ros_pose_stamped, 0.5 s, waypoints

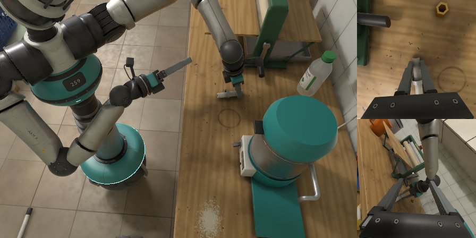R 247 304 194, 9 100 0, 59 -6 81, 72. L 376 481 22, 16 26 -95, 84 -54 -1, 19. Camera 669 -74 778, -40 34 -85, 65 76 -1
right_pose: {position: {x: 0.2467, y: 0.3039, z: 0.1944}, orientation: {x: -0.250, y: -0.660, z: -0.683, w: 0.189}}
right_gripper: {position: 0.0721}
left_pose: {position: {x: 0.3758, y: 0.4811, z: 0.0219}, orientation: {x: -0.868, y: -0.473, z: -0.133, w: 0.078}}
left_gripper: {position: 0.0190}

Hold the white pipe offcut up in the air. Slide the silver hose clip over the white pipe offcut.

right_pose: {position: {x: 0.2468, y: 0.3042, z: 0.1942}, orientation: {x: -0.250, y: -0.660, z: -0.683, w: 0.189}}
left_pose: {position: {x: 0.3758, y: 0.4801, z: 0.0274}, orientation: {x: -0.867, y: -0.474, z: -0.132, w: 0.078}}
left_gripper: {position: 0.0520}
